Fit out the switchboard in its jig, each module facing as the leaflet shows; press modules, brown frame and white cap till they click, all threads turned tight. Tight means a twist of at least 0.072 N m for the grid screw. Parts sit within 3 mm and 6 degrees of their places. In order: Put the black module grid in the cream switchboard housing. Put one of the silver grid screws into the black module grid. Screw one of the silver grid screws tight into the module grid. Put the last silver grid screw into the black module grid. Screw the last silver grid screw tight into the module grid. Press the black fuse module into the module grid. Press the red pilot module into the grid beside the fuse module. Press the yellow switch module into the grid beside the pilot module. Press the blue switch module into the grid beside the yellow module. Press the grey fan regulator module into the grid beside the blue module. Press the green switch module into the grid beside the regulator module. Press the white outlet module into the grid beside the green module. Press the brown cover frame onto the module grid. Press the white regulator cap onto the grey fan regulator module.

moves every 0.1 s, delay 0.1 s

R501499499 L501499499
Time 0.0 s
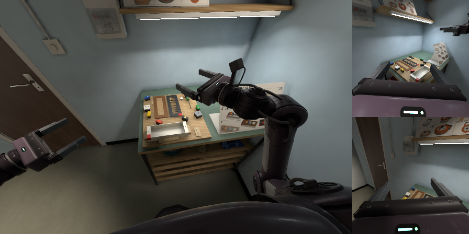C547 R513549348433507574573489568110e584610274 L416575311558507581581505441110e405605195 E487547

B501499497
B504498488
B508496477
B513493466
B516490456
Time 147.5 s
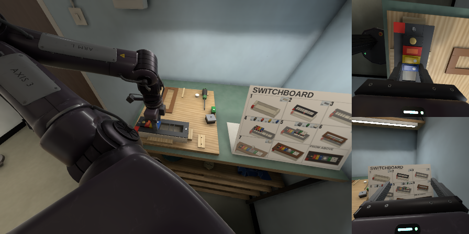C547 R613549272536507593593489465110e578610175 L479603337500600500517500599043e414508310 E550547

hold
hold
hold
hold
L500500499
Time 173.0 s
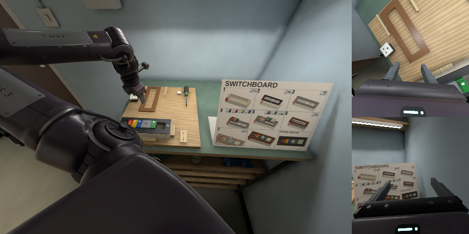C547 R613549272536507593593489465110e579610175 L451591376495595531578523442058e408509298 E550547

L471507542488465491500
L477507533485472492500
L481508526486476493500
L485511520489479496500e526507534
L489514515493485498500e525500525
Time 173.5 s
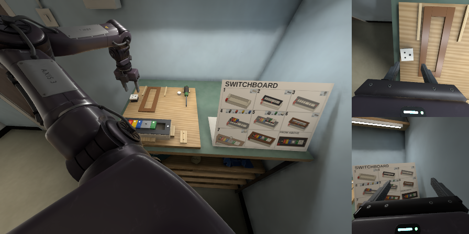C547 R613549272536507593593489465110e578610174 L437595395499600504600501493058e417515319 E550547

L494516508498492500500e515500514
L498514501500497500500e506500505
L499507498
hold
hold
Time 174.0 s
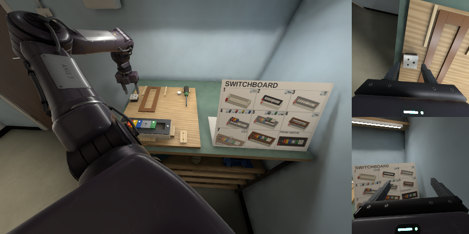C547 R613549271536507593593489465110e578610174 L435602399500600500600500504058e424515326 E550547

hold
L500508499
L500515499501501500500
L500517499
L499513499
L500507498
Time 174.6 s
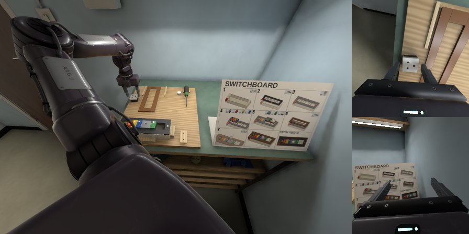C547 R613549272536507593593489465110e578610174 L435607399500600500600500503058e423517327 E550547

L500501498
L500499498
L500499498500500500460
L500499499500500500460
L500499499500500500460
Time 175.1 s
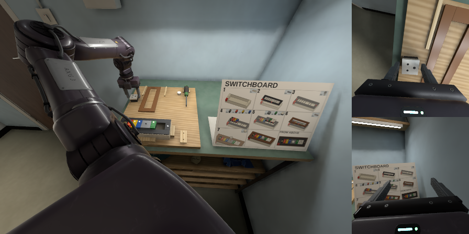C547 R613549272536507593593489465110e578610174 L435609399500600500600500503058e423518327 E550547

hold
L499499498500500500460
L499499498500500500460
L499499498500500500490
L500499498500500500490
L500499498500500500490
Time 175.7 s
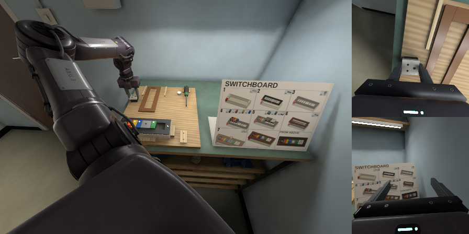C547 R613549272536507593593489465110e578610174 L435610399500600500600500503043e423518328 E550547

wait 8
L500485498
L501470497501499500500e506481494
L504455493502496501500e507471487
L509448487504492501500e506464478
L517462479509486500500e491472466
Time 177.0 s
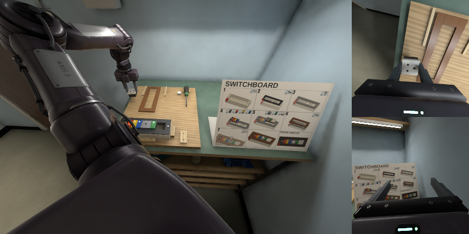C547 R613549271536507593593489465110e578610174 L436595397499600502600501508043e425511324 E550547

L522482471514480500500e474489459
L525492468517477499500e470501459
L530493462517473496500
L537495455514469493500
L540497449508468489500
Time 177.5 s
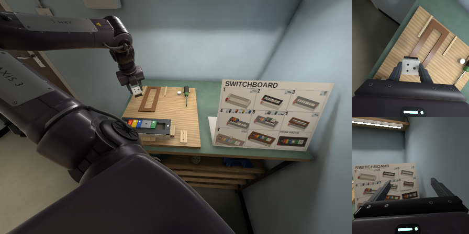C547 R613549272536507593593489465110e579610175 L450586380495596529587490548043e413504302 E550547

L541499447501468486500
L540502446493467486500e500502503
L539505445486467488500e507496513
L537506446480469492500e515490521
L533506450477471495500e520487524
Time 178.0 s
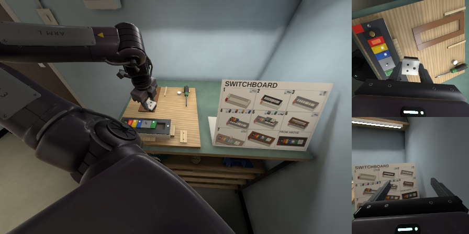C547 R613549272536507593593489465110e579610175 L472587352500598520539482590043e409507298 E550547

L526506460483477497500e517489517
L519507472492484499500e510496512
L510510484497491499500
L504512493498496499500
L501508497499499500500
